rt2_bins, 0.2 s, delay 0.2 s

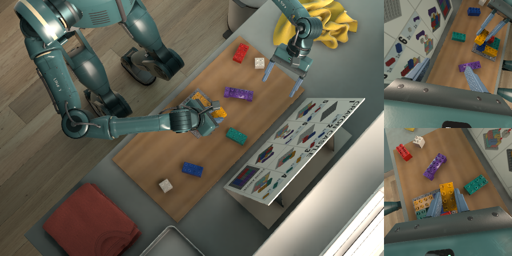R 556 25 79, 8 61 -78, 99 -13 1, 30. L 634 219 147, 16 -60 -78, -97 -25 0, 86. Base. Camera 951 -405 1711, -24 20 -95, 68 74 -2

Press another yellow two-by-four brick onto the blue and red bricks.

0 122 120 122 128 128 135 208 128 128 128 128 128 128 56 128 128 128
